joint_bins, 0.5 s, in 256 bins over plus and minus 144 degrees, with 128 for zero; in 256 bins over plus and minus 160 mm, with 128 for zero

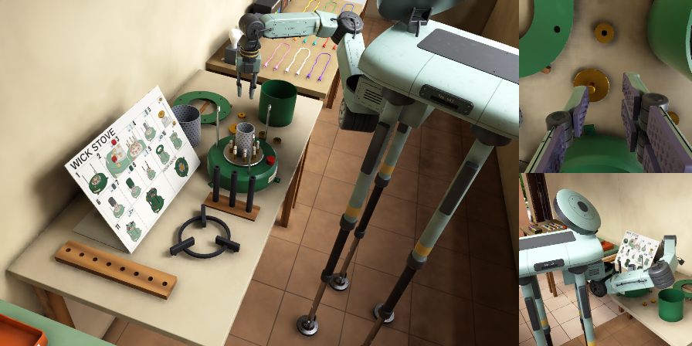R joints 56 111 -78 114 -66 92 109, 647 42 149, 0 0 -100, -75 -66 0, 30. Torso joints 618. Base. Camera -123 1125 959, 39 -63 -67, -80 -60 10

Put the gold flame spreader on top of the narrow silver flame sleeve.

122 126 121 131 123 122 134 65 128 128 128 128
